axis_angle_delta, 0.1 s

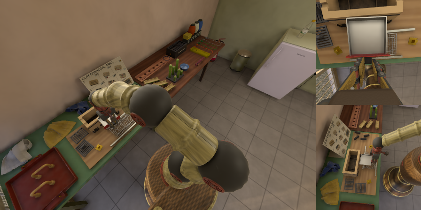R 519 116 174, 1 0 -100, 11 -99 0, 22. Base. Camera 29 145 940, 44 -38 -81, -66 -76 0

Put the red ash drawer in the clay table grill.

position: -0.4 0.2 -4.5; rotation: 0.05 -0.02 1.00 2.0; gripper: 0.9
base: 0.0 0.0 0.0
